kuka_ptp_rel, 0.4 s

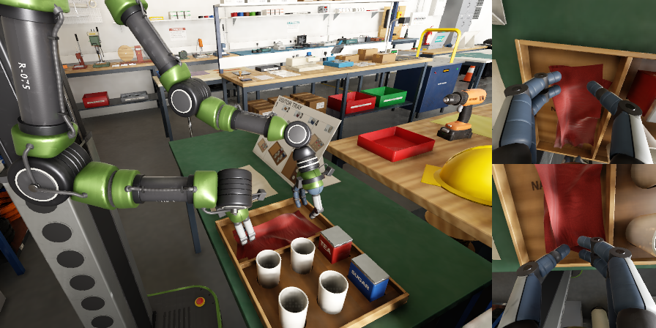R joints 9 -22 107 46 -92 64, 339 -162 67, 19 12 -97, 19 -98 -8, 12, tips 0 -15 146, 12 14 147, -12 14 147. L joints -33 25 56 25 -57 123, 549 -103 67, 5 13 -99, 20 -97 -12, 39, tips 0 29 146, 12 -27 147, -12 -27 147. Torso joints 816. Base. Camera 254 -704 579, 16 87 -47, 98 -21 -4

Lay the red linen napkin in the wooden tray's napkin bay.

R: PTP_REL {A1 -2.80, A2 4.91, A3 -4.94, A4 -4.11, A5 -2.25, A6 5.82}
L: PTP_REL {A1 0.88, A2 0.51, A3 -3.15, A4 1.29, A5 1.78, A6 -2.79}
L: GRIP(39.0)
